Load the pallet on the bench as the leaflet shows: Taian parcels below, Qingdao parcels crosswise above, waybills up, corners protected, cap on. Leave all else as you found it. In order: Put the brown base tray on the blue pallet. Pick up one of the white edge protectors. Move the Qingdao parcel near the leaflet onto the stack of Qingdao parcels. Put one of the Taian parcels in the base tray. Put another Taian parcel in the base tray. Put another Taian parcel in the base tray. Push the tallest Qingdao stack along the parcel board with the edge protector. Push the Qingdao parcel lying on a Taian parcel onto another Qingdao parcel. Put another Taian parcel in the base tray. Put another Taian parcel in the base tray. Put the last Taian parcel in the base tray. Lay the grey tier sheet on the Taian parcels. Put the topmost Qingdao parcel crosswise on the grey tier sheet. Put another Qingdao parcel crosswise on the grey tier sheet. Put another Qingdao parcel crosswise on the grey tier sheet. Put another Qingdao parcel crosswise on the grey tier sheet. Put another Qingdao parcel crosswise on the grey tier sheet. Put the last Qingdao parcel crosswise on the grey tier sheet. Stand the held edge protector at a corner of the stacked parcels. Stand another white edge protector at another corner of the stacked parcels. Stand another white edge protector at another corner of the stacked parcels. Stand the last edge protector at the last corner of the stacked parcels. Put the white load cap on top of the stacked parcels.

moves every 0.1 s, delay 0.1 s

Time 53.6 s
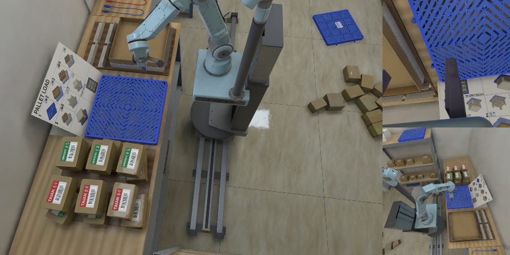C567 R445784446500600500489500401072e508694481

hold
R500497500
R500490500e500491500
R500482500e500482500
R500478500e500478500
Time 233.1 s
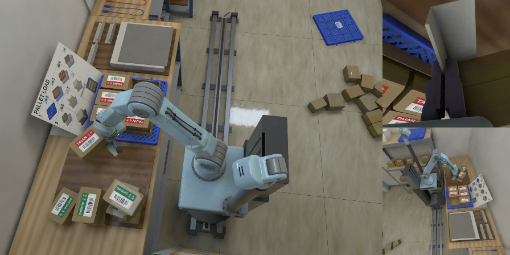C567 R411810363491599494429489430002e464696356

R541499549500519500500
R541499548500518500500
R541500548500518500500
R541500548500519500500
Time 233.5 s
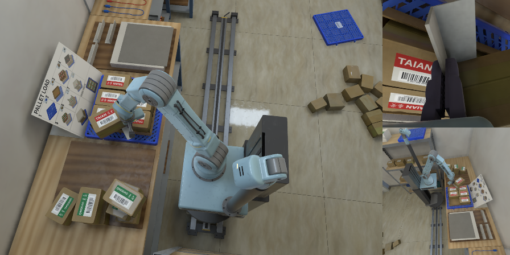C567 R428810384490599496412489453002e474692365

R541500548500519500500
R540499547500519500500
R541499548501519500500
R541499547501518500500
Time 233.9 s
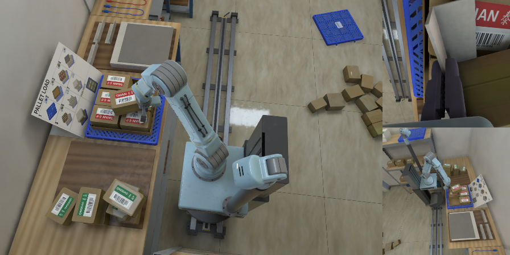C567 R446810405490599499402490481002e483691374

R541500548501518500500e519503522
R540502548500518500500e518505524
R531511537500515500500e510510525
R517526519501508500500e500516526
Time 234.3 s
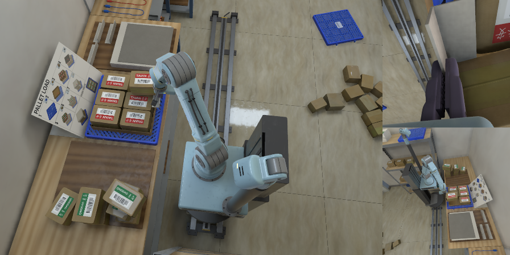C567 R464811426490600502401490508002e491692383

R505528506
R500515501
hold
R499499499500500501500
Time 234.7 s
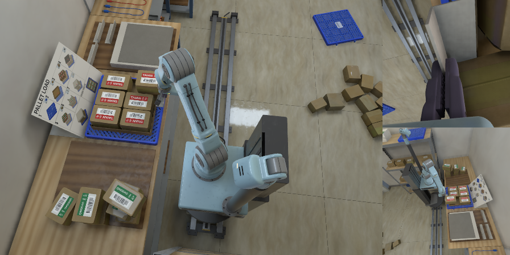C567 R466819429491600503401490512002e490697392

hold
hold
R500499499501500500500
R499502499501500496500
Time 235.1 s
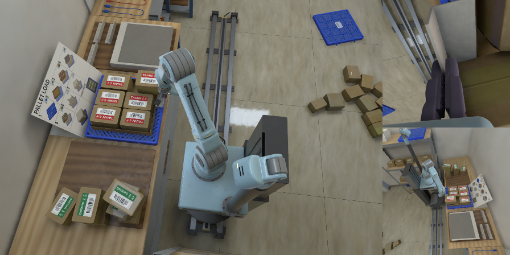C567 R466819429490599503401490512002e490697392

R497507500500500489500
R496509500499500485500
R496507500499500484500
R497503500499500485500
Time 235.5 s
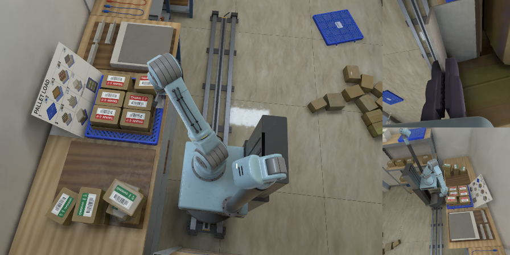C567 R465822429507600501401507512002e479701388

R496500501499500485500
R503497500499500487500
R514493498499500491500
R523491497499500494500
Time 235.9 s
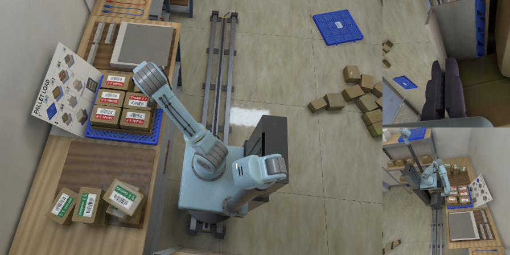C567 R466822429528596499405528512002e465707383

R524492497
R519494498
R510497499
R503497507
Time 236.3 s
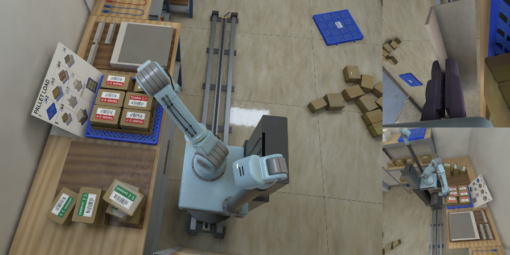C567 R475819428531595499406531511002e468704382

R500495521
R500493531500500501500
R500493533500500502500
R496496529501500503500
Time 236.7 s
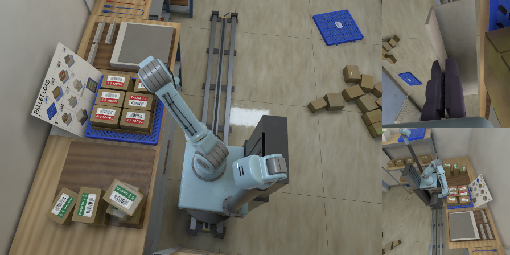C567 R475816437530595499405530511002e470705385

R489503521501500506500
R484508512501500509500
R482510506502500510500
R482510503502500510500
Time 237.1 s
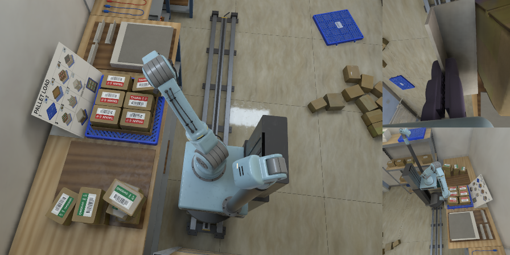C567 R469819445519598500402519512002e473708392

R483509502501500509500
R488508502501500507500
R493506501501500505500
R496504500500500504500
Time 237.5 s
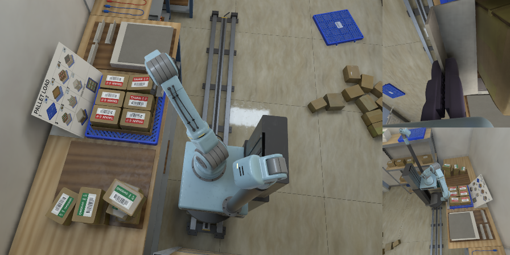C567 R464822446509600502401509512002e475708395

R499502500500500503500
R500501500
hold
hold
R503487499
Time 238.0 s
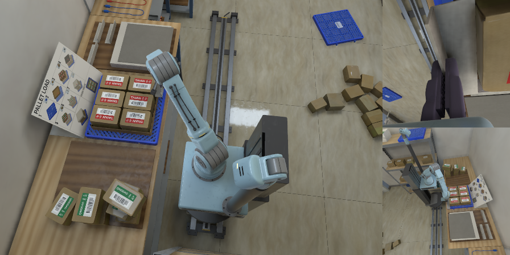C567 R463823446506600502401505512002e476708396

R504474499
R491465497
R471466497500500501500
R453479496
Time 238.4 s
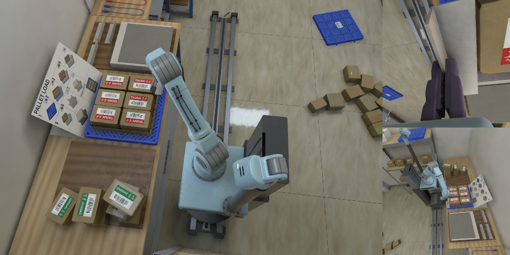C567 R461811445505600502401505512002e477702389

R444492495500500501500
R439500494
R440501493500500501500
R440501494501500502500
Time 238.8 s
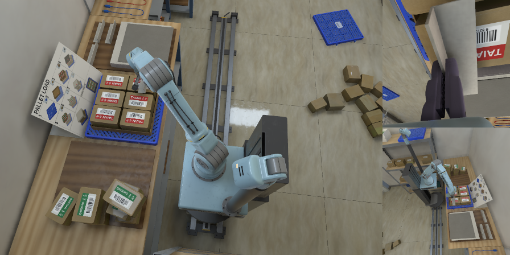C567 R440808443505600502401504512002e469706386

R440500494e475522498
R439500494
R440500494500500501500
R440501494500500502500
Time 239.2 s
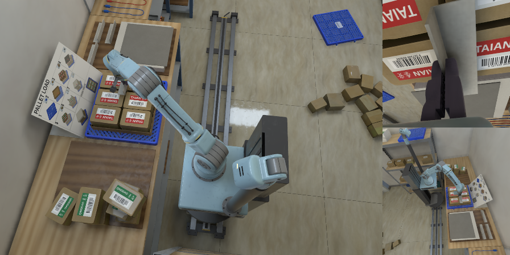C567 R413808441503600503401503512002e457716385

R441500494
R449500495
R458501496501500501500
R462501497
